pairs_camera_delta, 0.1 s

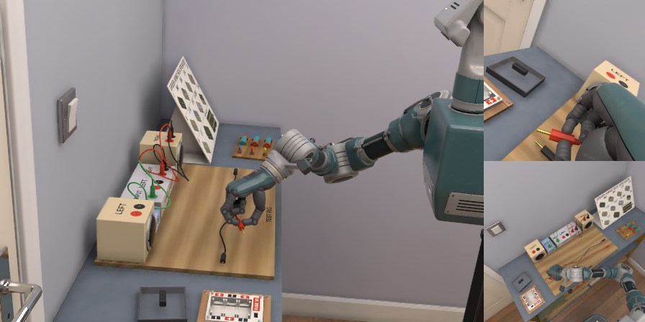R -9 148 1415, -21 97 9, -92 -17 -37, 0, tips 17 35 105, 19 56 107, 6 44 64, -10 41 57, -21 42 51. Base. Camera 776, 6 -92 -38

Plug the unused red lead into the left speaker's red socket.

position x=-17 y=-23 z=-10 rotation rx=+5.4 ry=-8.0 rz=+3.3 grip=+1 thumb thumb_x=+1 thumb_y=+9 thumb_z=-5 index index_x=+2 index_y=-10 index_z=-6 middle middle_x=+0 middle_y=+0 middle_z=-1 ring ring_x=+0 ring_y=+1 ring_z=+0 little little_x=+0 little_y=+0 little_z=+0 | base forward=+0 left=+0 turn_left=+0.0
